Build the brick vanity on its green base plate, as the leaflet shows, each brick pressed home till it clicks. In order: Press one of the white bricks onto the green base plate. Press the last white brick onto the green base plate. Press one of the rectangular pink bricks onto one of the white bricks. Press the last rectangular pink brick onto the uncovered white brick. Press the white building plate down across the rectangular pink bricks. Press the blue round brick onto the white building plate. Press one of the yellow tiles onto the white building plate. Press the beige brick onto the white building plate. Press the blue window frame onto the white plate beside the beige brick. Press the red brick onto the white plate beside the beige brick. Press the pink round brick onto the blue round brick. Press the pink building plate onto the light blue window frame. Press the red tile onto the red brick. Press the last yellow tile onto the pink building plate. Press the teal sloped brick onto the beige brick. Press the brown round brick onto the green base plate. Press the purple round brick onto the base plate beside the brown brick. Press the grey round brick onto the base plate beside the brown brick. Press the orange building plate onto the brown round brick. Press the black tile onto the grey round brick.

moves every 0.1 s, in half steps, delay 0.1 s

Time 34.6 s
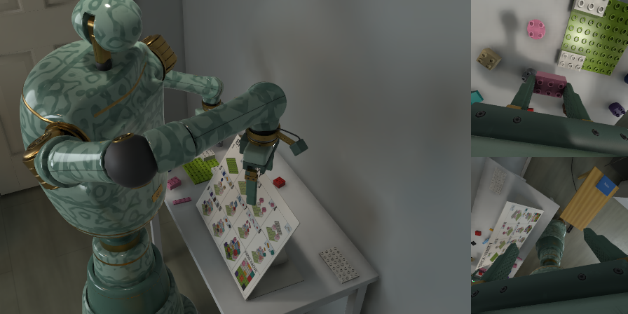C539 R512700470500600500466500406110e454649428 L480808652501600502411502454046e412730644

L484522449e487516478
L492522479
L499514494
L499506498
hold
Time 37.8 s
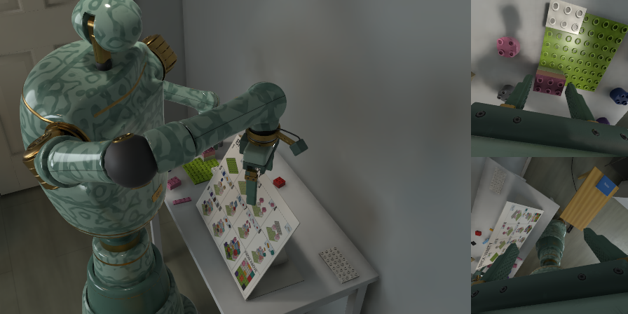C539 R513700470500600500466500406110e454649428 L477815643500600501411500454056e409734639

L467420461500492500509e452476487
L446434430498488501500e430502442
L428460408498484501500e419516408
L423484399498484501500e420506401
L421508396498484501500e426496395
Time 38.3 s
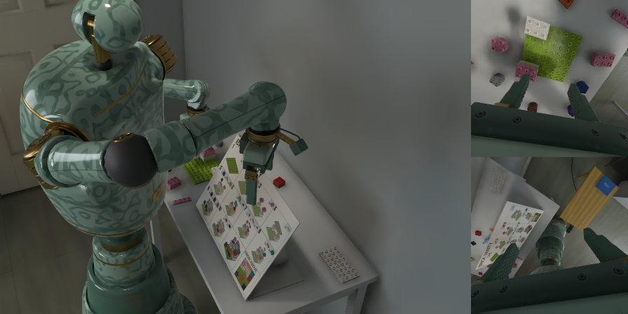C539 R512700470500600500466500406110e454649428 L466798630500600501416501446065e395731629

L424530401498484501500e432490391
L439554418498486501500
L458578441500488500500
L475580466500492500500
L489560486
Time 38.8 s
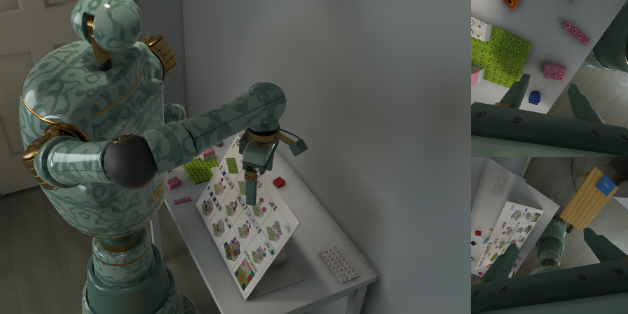C539 R512700470500600500466500406110e454649428 L449809607500600501424500435065e381731604

L498532497497498499500
L498512501
hold
hold
hold
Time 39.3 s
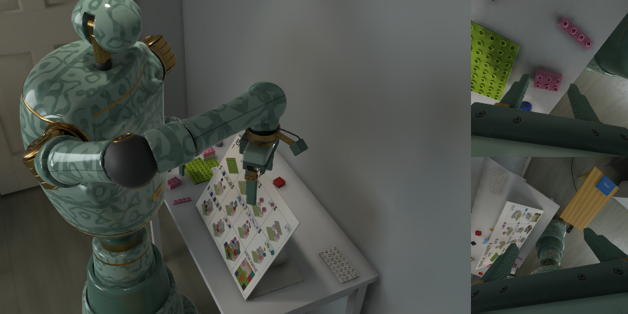C539 R512700470500600500466500406110e454649428 L448817605500600499425500434065e382733602

L499504503
L497510507
L497518507e506508494
L499526505e508512493
L499522503e508510498
L498514501e504506500
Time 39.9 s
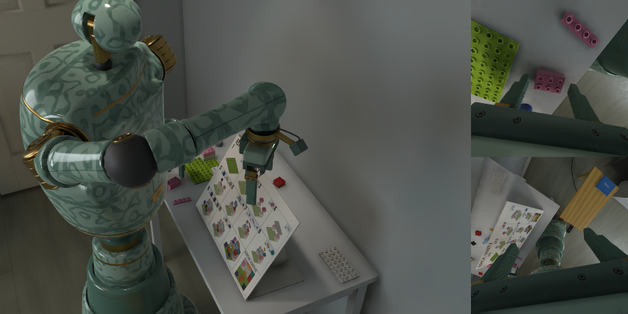C539 R512700470500600500466500406110e454649427 L447821607500600499425500434065e383734602

L500508500e503502501
L500502500502500499460e502502499
L500500500502500499460
L500500500500500500460
L500500500500500500490
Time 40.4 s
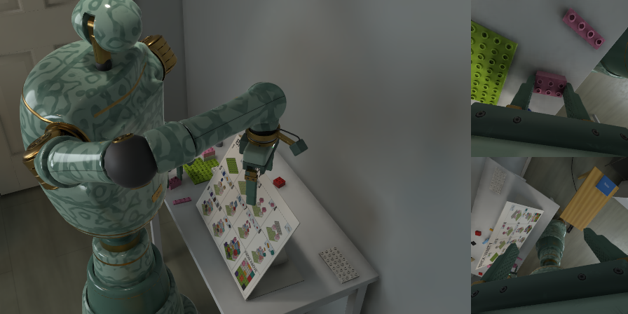C539 R512701470500600500466500406110e454649428 L447823607500600500425500434046e383735601

L500496500500500500490
L500486500500500500490
L505476504
L531466512500506500500
L560460522500510500500
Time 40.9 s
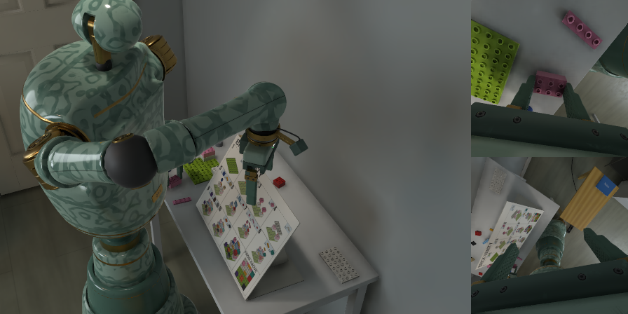C539 R512700470500600500466500406110e454649428 L448820607500600500425500434046e383734602

L587462532500514500500
L601468540500518500500
L609474542502520499500e591548562
L606478541502520499500e596542554
L597486537502516499500e591534546
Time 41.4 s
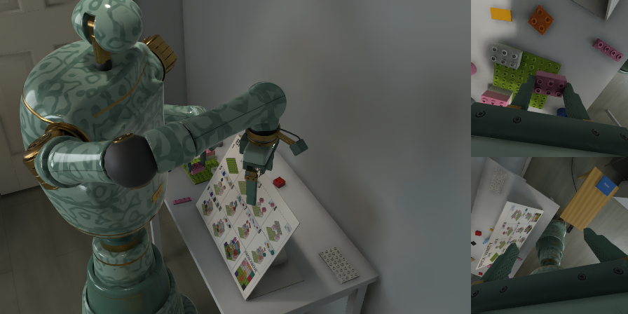C539 R513700470500600500466500406110e454649428 L470811615501600500417501445046e399744616

L584498531502512499500e582524535
L552512520502508499500e551514516
L520520507
L503514501
hold
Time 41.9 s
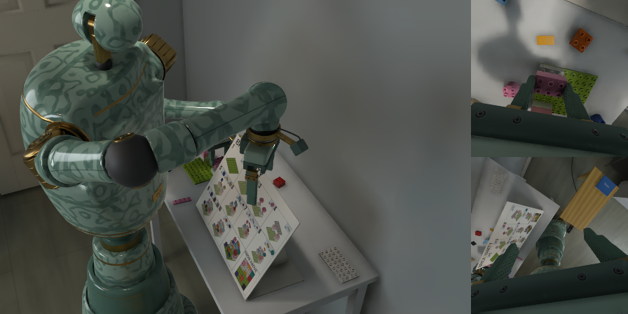C539 R513700470500600500466500406110e454649428 L488812622501600501411501453046e416750623

hold
hold
L497510499498500501500
L496518500
L496516500498500501500
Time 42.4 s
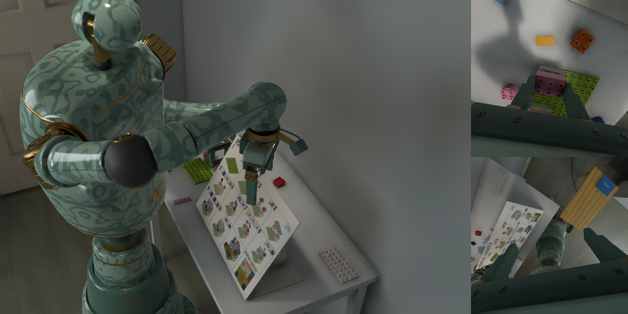C539 R512700470500600500466500406110e454649427 L488814622501600501412501453046e416750623

L498510501
L500510500
L500514500
L500520500
L500522500
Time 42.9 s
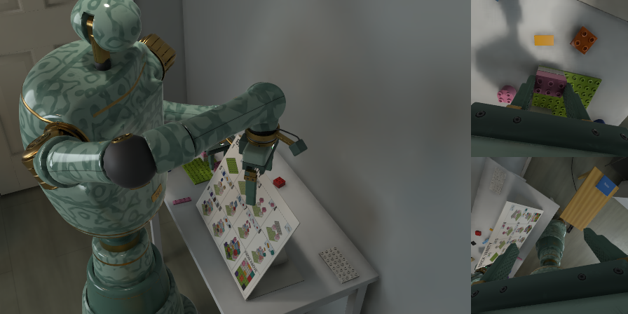C539 R512700470500600500466500406110e454649427 L488816622500600500411500453046e416750623

L500520500
hold
L500512500
L500504500
L500502500
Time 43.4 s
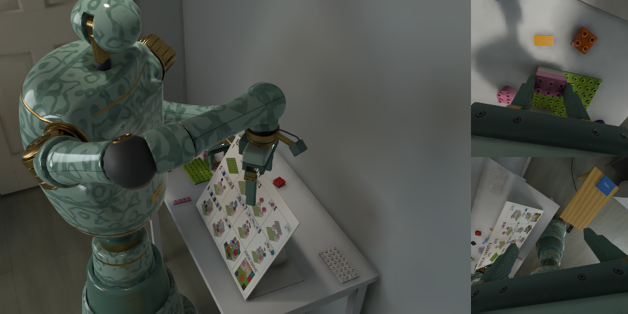C539 R512701470500600500466500406110e454649427 L488817622500600500411500453046e416750623

hold
hold
E492499
E468499
E435498
E403497
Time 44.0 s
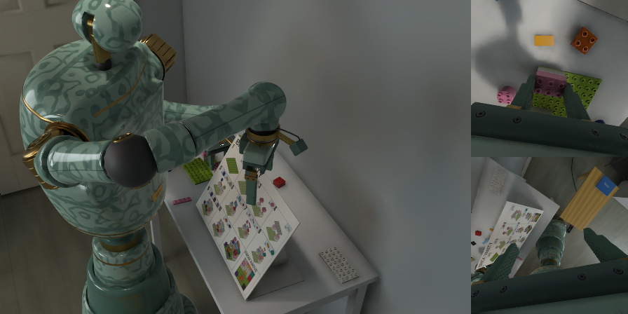C539 R512700470500600500466500406110e454649427 L488817622500600500411500453046e416750623

E386497
E386497
E407497
E441498
hold
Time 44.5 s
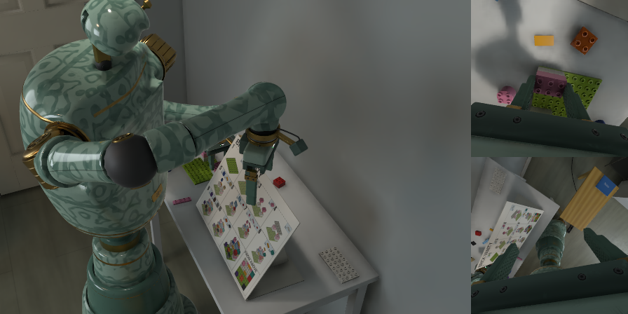C539 R512700470500600500466500406110e454649427 L488817622500600500411500453046e416750623

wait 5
L500500500
hold
hold
hold
L500500500500500500510
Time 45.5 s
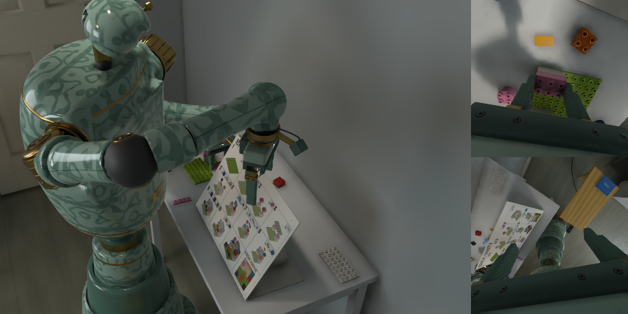C539 R512700470500600500466500406110e454649427 L488817622500600500411500453046e416750623

hold
hold
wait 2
L499488502
L500472500
L511446498500498500500
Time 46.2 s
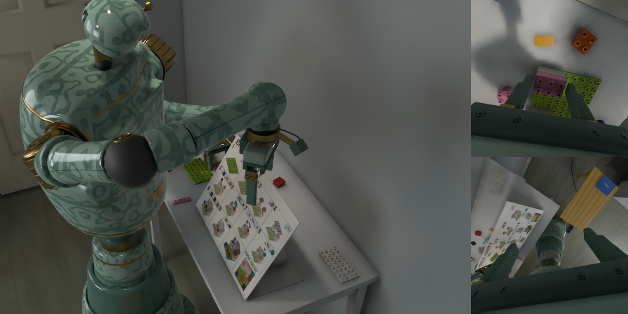C539 R513700470500600500466500406110e454649427 L488816622500600500411500453056e416750623

L527422495500496500525
L552408491500488500500
L570404489500476500500
L583406490502464501500
L591410490502458501500
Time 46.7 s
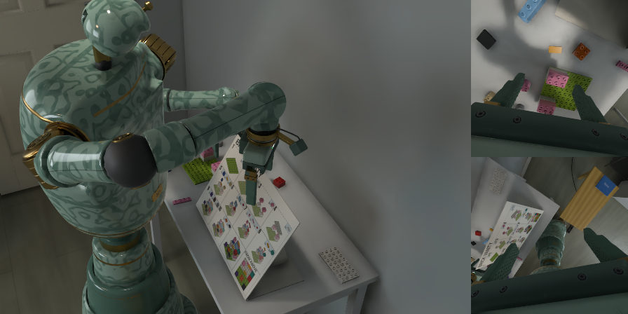C539 R512700470500600500466500406110e454649427 L497796620501600500416501445081e426748631

L592414493499460502500
L594414494499462502500e624434558
L590410488500470500500e617424547
L582408479498480499500e608418537
L574408461498490499500e606414524
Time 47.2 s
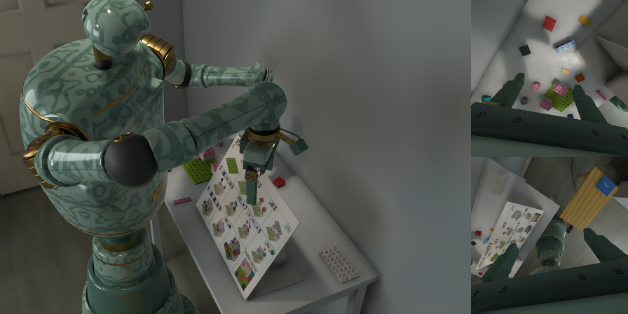C539 R513700470500600500466500406110e454649427 L521773617500600501439501420081e458734647

L567410445e602418505
L560418439e595436485
L554428439499500497500e583458471
L540456453
L526486469
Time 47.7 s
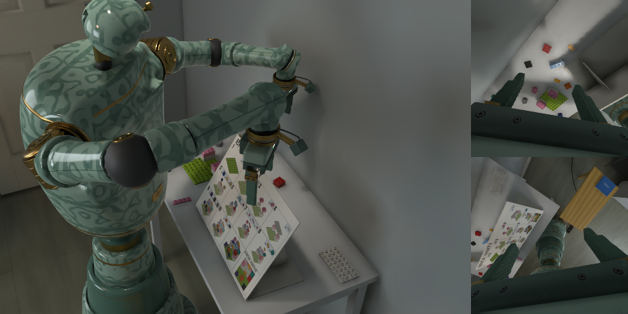C539 R513701470500600500466500406110e454649428 L539751604499600501443501418081e484715646

L512502483
hold
hold
hold
B501500494
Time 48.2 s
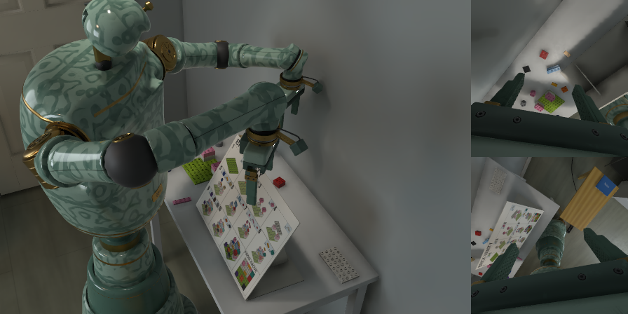C539 R513700470500600500466500406110e454649428 L542749600500600500443500418081e488715643

B503499482
B505498468
B508497455
B510496444
B511496435
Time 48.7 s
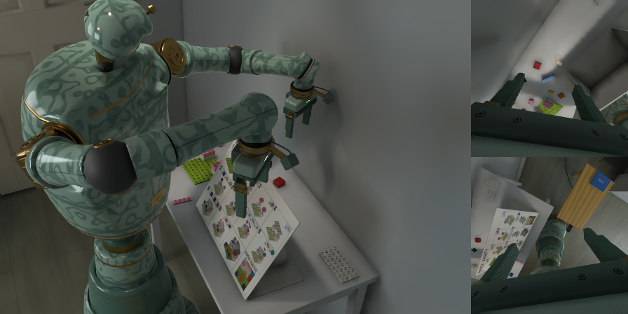C539 R507700457500600500456500410110e446649423 L551749583500600500434500425081e500716635

B511495429
B512495427
B512495427
B512495431
B510496438
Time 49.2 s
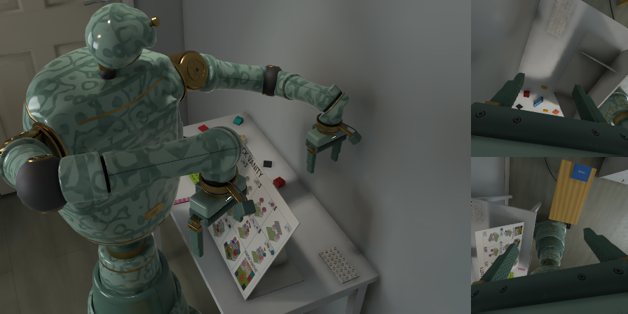C539 R489701430500600500434500425110e421649413 L564749540500600500417500445081e527715604

B509497447
B507497459
B505498473
B502499488
hold
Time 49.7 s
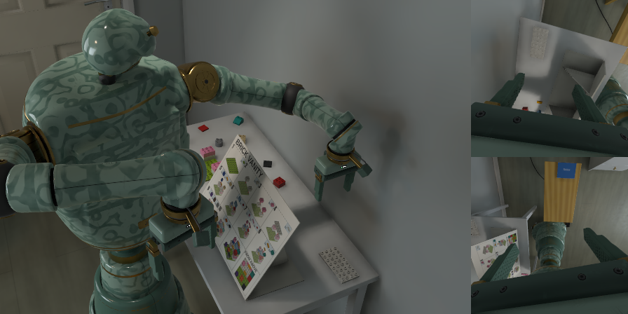C539 R475701416500600500423500436110e403649410 L566749513500600500409500458081e541715579

L499500504
hold
hold
L500486500
L500466500
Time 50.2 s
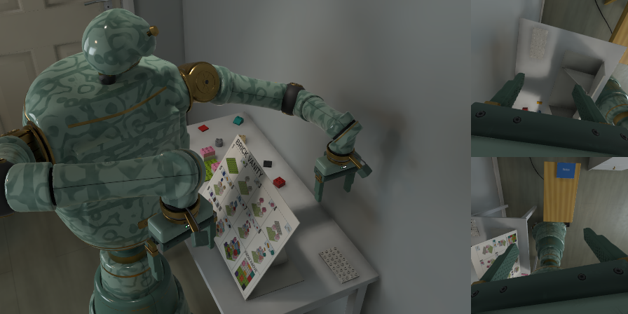C539 R475701417500600500423500436110e402649410 L566749514500600500409500458081e541716579

L500436500
L501412496e524426498
L507400484e525424483
L513398471
L526420442e526452432
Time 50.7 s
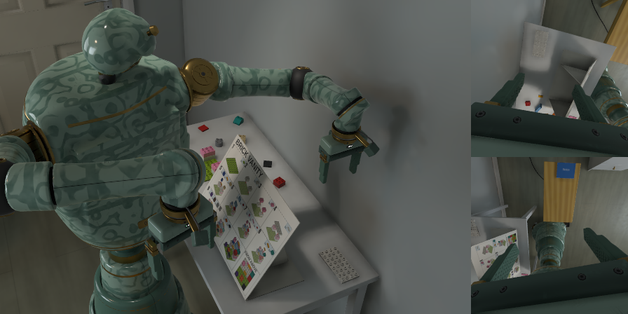C539 R475700417500600500423500436110e403649410 L567729511500600500409500458081e546701577

L542446419500498500500e526456408
L551472446e515464438
L553492500e502480491
L540522554
L521552584
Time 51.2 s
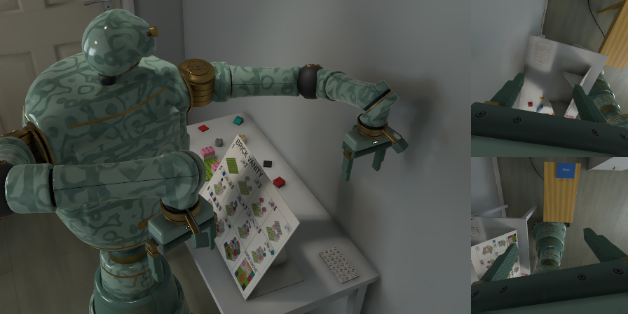C539 R475701416500600500423500436110e403649410 L578720502500600501409500457081e551691563

L509584572
L504606542
L501618516
L501620506
L498620502
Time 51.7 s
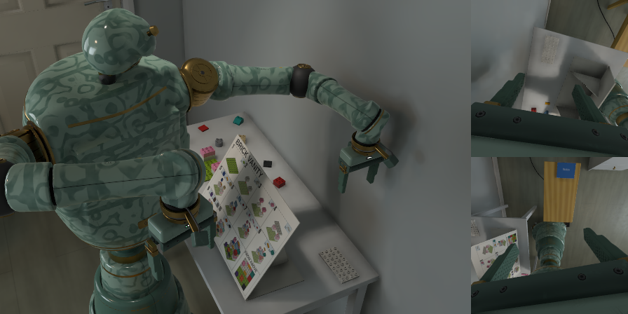C539 R475700417500600500423500436110e402649410 L581742515500600500409500458081e547699578

L498622502
L498622500
L498622498
L498622498
L498624500
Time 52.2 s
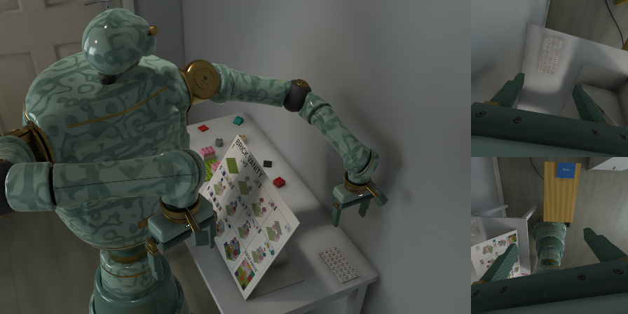C539 R475700417500600500423500436110e403649410 L581775515500600500409500457081e544711577

L498622500
L498622498
L500612498
L498602498
L498578498
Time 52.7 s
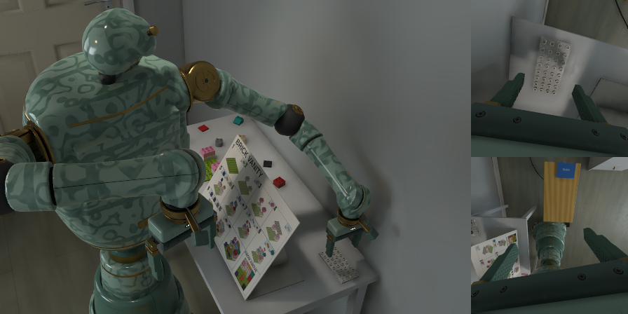C539 R475700417500600500423500436110e403649410 L581811515500600500410500457081e539727568

L498548498
L500522498
hold
L500500498
hold
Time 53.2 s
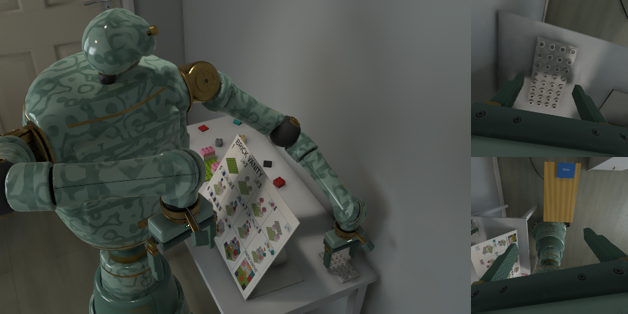C539 R475700417500600500423500436110e403649410 L581820515500600500410500457081e536733562

hold
hold
L500508502
L500518502
L500520500
L500518500
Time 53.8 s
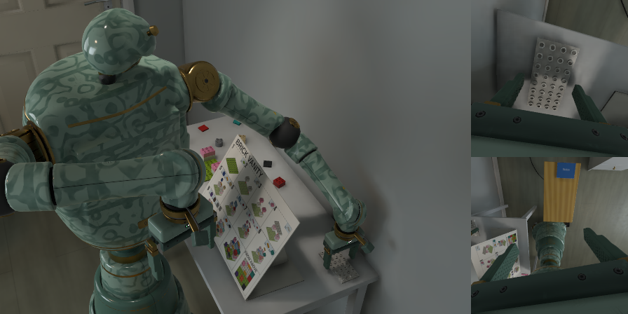C539 R475700417500600500423500436110e403649410 L581822515500600500410500457081e536733561

L500510502
L498504500
hold
hold
L500498500500500500460
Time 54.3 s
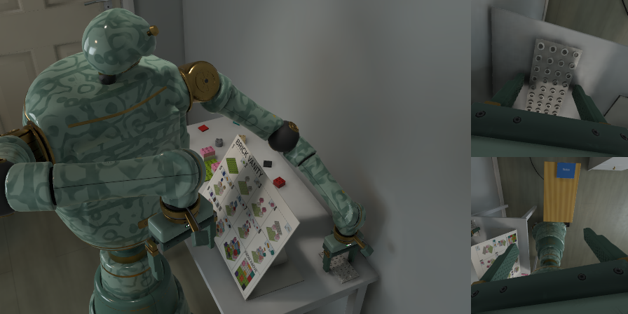C539 R475700417500600500423500436110e403649410 L581825515500600500410500457081e535735559

L500498500500500500460
L500498500500500500460
L500500502500500500490
L500498500500500500490
L498486500500500500490
L498470500
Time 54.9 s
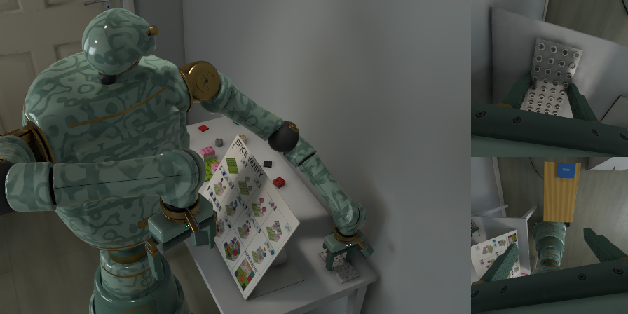C539 R475700417500600500423500436110e403649410 L581825515500600500410500457063e535735559

L492442501
L488416500
L482398499
L475386498
L473382499
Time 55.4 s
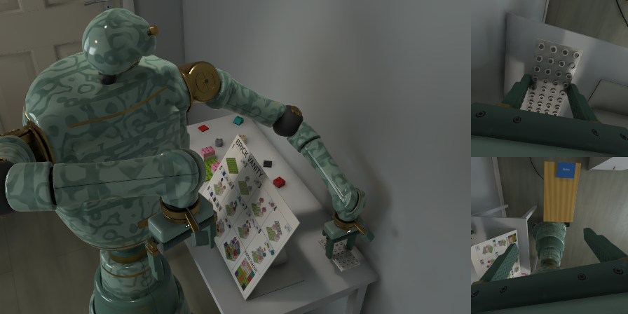C539 R475700417500600500423500436110e403649410 L578807515501600500410501457063e538726570

L475382498
L475380496
L473380497
L473380499
L475384498
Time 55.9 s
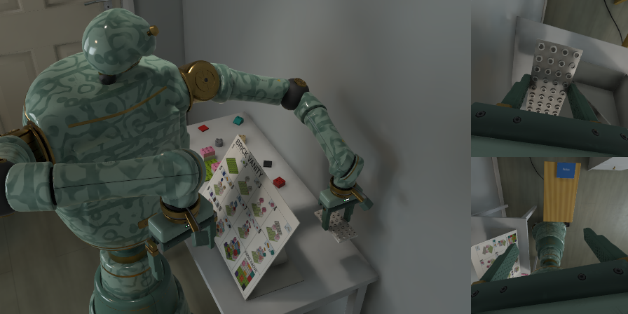C539 R475700417500600500423500436110e403649410 L571776514501600500410501457063e543711581

L475392496
L477404498
L484438499
L489472498
L494490499
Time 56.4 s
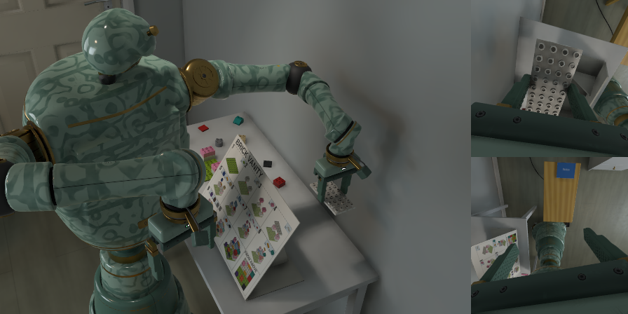C539 R475700417500600500423500436110e403649410 L565750514501600500410501457063e544700583

hold
hold
B499500500
B492501504
B478503511
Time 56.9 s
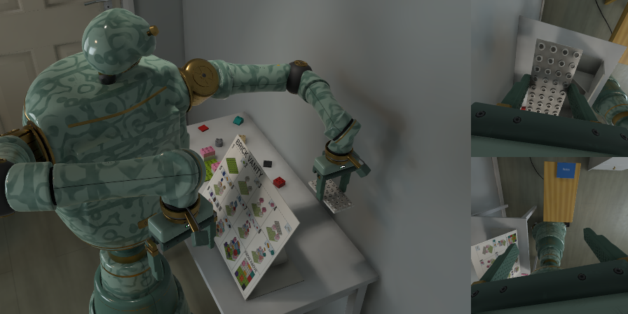C539 R475701417500600500423500436110e402649410 L565749514500600500410500457063e544700583

B463505519
B452506526
B447507529
B446507529
B451506526
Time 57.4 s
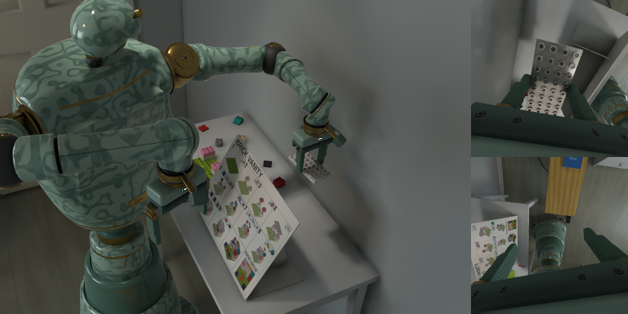C539 R470700442500600500429500430110e400649426 L552749546500600500413500450063e528700609

B459505521
B473504514
B487502507
B493503504
B489508507
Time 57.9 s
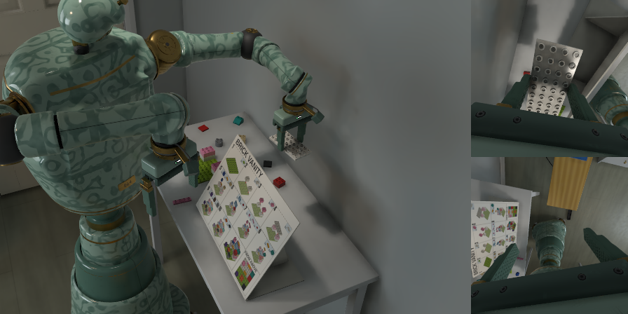C539 R466700458500600500433500426110e396649440 L542749567500600500416500445063e512700632

B481514512
B473519517
B468522520
B466523522
B465524522
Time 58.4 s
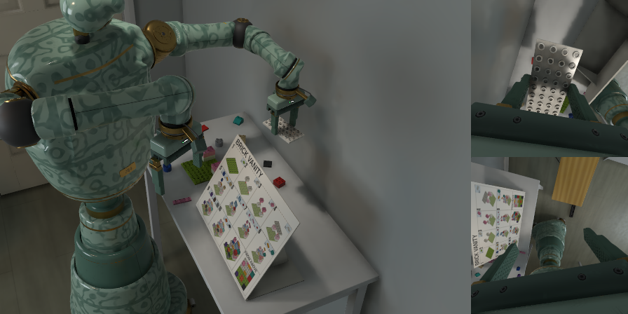C539 R468700477500600500437500422110e399649454 L537749590500600500420500440063e505700651

B467523521
B470520519
B476516515
B483512510
B491506505
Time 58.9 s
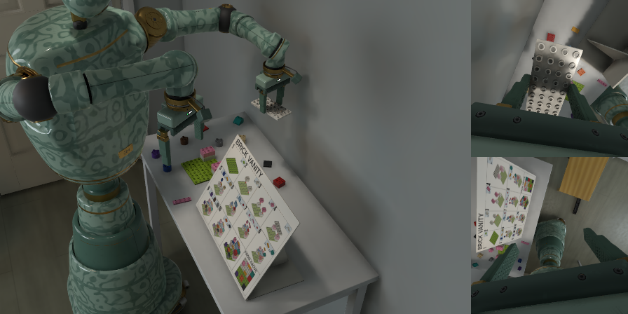C539 R468700501500600500442500418110e401649473 L530749618500600500424500435063e493700677

hold
hold
hold
hold
L498512502
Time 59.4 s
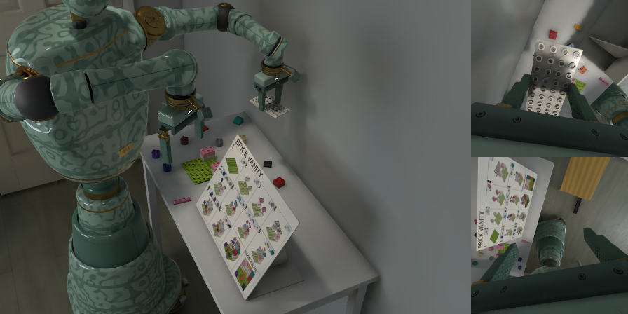C539 R469701502500600500443500418110e401649476 L529749619500600500424500435063e491700681

L494528499
L482558496
L464582495
L438592492500506500500
L418590493500512498500
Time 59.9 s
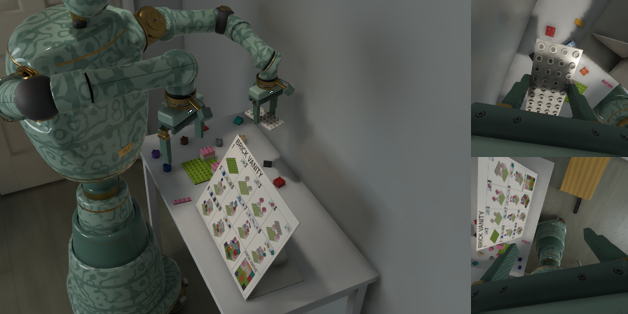C539 R469701502500600500443500418110e401649476 L524764619500600501424500435063e490703681

L408590492498520498500
L408588492498526500500
L406588495500524500500
L405586505500516500500
L403578523500508500500
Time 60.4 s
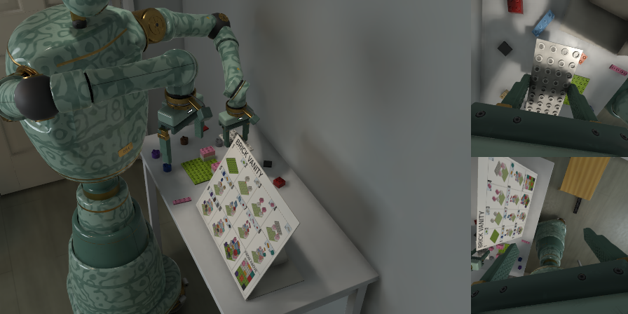C539 R469700502500600500443500418110e401649476 L500788617501600501413501450063e485710684

L406568544
L420554561
L436546566
L462540547
L484534519
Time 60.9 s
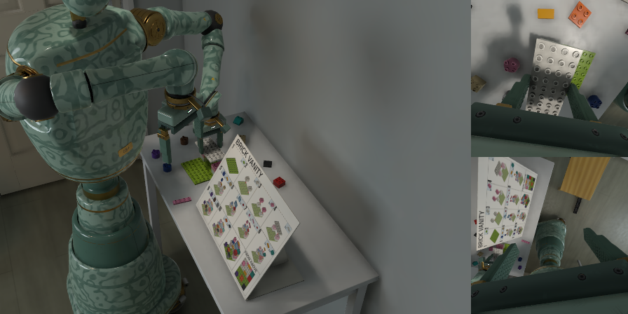C539 R468700502500600500443500418110e401649476 L479805630501600500412501452063e478710690

L498520504
L500506500
hold
hold
L504502498500502500500
L508504497
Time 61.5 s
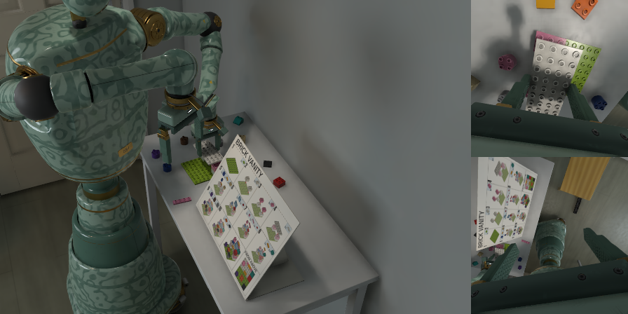C539 R469700502500600500443500418110e401649476 L478809631501600501412501452063e477712690

L511506495500502500500
L510506497500502500500
L506510499
L500514498
L498514500
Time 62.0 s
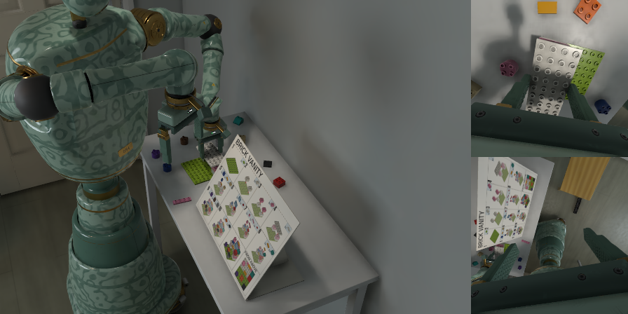C539 R469700502500600500443500418110e401649476 L480811630501600501411501454063e477714689

L500510500
L500504500
hold
hold
L500500500500500500510
hold
